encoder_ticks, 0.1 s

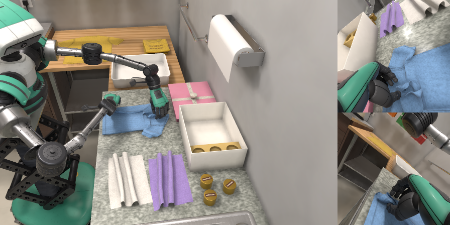R joints 68 48 -76 113 103 -39 -42, 408 31 30, 2 37 -93, 3 93 37, 21, tips 15 29 124, 21 63 125, 3 66 125, -13 67 122, -28 70 110. L joints 91 3 -84 40 96 -65 -35, 631 -41 30, -7 15 -99, -36 92 17, 21, tips 15 -30 124, 21 -67 126, 4 -65 126, -13 -67 122, -28 -68 110. Torso joints 231. Base. Camera 552 -1064 890, 11 76 -64, 99 -14 0
2822,2593,1182,3336,3225,1609,1566,21,15,29,124,21,63,125,3,66,125,-13,67,122,-28,70,110,3081,2078,1096,2503,3145,1304,1654,21,15,-30,124,21,-67,126,4,-65,126,-13,-67,122,-28,-68,110,231,0,0,2048

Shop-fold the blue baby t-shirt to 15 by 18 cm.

2845,2589,1168,3340,3196,1593,1603,31,15,25,124,21,69,125,4,69,125,-13,68,122,-28,71,110,3087,2084,1072,2512,3170,1322,1655,31,15,-24,124,21,-69,125,4,-68,126,-12,-69,122,-28,-71,109,231,0,0,2048
